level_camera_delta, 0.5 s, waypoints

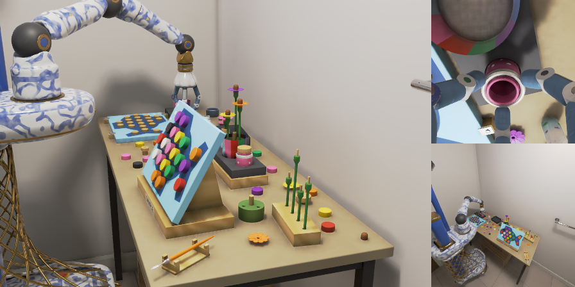R -118 470 1938, 0 100 0, 85 0 -53, 42, tips 0 -29 147, 26 14 147, -25 14 146. Base. Camera 535, 0 30 95, 100 1 0

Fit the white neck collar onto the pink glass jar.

R500505499501501501486t500503499i496499498m504498499 B500500500
